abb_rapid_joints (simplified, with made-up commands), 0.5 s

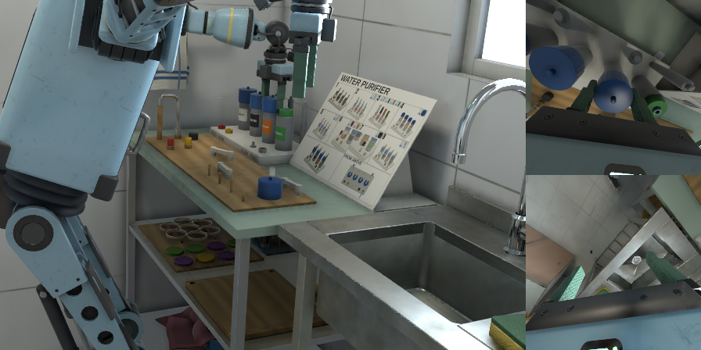R joints 10 110 27 126 -64 91 -112, 334 -371 353, -1 0 -100, 42 91 0, 110. L joints 96 63 -81 73 -95 85 35, 526 508 150, 0 0 -100, 42 -91 0, 58. Torso joints 462. Base. Camera -36 -1508 543, 25 93 -28, 97 -24 6
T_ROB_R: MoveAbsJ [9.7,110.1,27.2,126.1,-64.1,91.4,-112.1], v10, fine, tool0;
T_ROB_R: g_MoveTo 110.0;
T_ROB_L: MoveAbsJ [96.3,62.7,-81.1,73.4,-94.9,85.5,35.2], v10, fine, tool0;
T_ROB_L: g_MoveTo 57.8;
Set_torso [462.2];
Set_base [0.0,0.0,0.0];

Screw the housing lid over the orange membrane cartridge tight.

T_ROB_L: MoveAbsJ [95.7,62.6,-80.3,73.3,-95.2,85.8,-26.8], v10, fine, tool0;
T_ROB_L: g_MoveTo 46.5;
